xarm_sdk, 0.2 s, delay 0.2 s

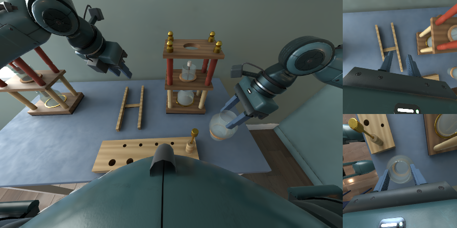R 329 -200 139, 3 34 -94, 100 -7 0, 55. L 478 146 220, 47 -18 -86, -34 -94 0, 36. Base. Head -3 50. Camera 106 -4 433, 64 -3 -77, -5 -100 0
right.set_servo_cartesian([328.7, -200.1, 139.5, 179.9, -20.0, 86.0])
right.set_gripper_position(422)
left.set_servo_cartesian([478.2, 146.3, 220.0, 179.7, -30.3, -20.0])
left.set_gripper_position(278)
base.move(0.0, 0.0, 0.0)
head.move(-2.9, 50.0)

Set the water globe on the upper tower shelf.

right.set_servo_cartesian([331.5, -196.1, 221.5, 179.9, -20.1, 86.0])
right.set_gripper_position(390)
left.set_servo_cartesian([478.1, 146.2, 220.0, 179.7, -30.3, -20.0])
